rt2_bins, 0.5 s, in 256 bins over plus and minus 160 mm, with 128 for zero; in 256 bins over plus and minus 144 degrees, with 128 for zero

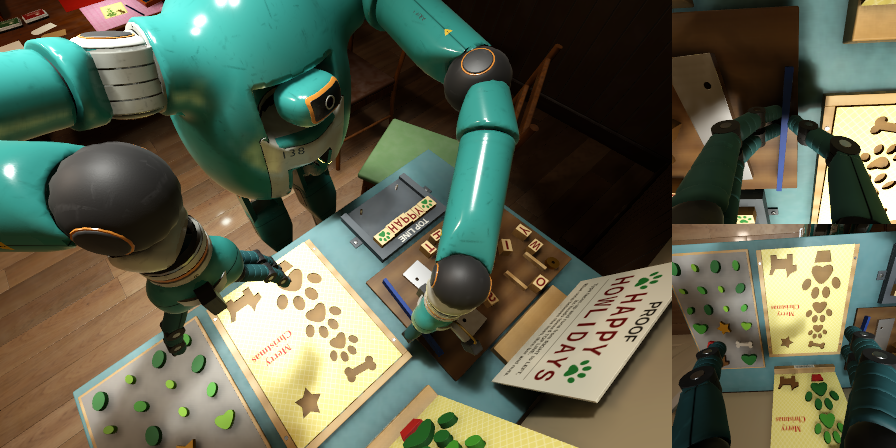R 372 -289 265, 0 0 -100, 0 100 0, 126, tips 0 -75 146, 12 74 147, -12 74 147. L 533 -39 32, 0 0 -100, -10 -100 0, 5, tips 0 12 145, 12 -9 146, -12 -10 146. Base. Camera 561 -256 664, -43 32 -85, 63 78 -3

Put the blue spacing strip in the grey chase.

0 128 128 128 128 128 128 0 128 128 128 128 128 128 128 128 128 129 128 161 128 128 128 255 128 126 127 128 130 127 128 130 128 128 128 128
